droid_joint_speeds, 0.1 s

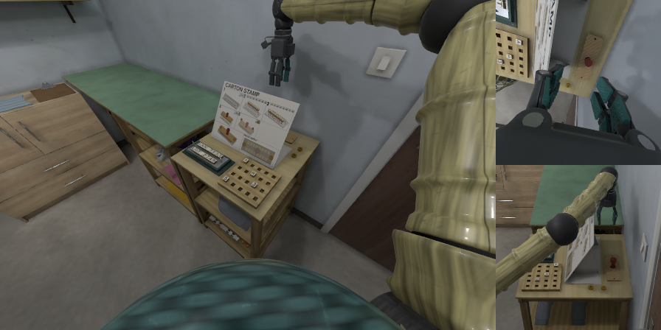R joints 128 23 49 65 -50 -89 -20, 897 -210 311, -4 -4 -100, 74 -68 0, 60. Torso joints 516. Head -5 46. Camera 131 -8 566, 70 -6 -71, -8 -100 0

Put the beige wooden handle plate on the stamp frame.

[-0.17, 0.17, -0.03, 0.01, -0.04, 0.30, -0.14, 0.46, 0.000, 0.00, 0.00]
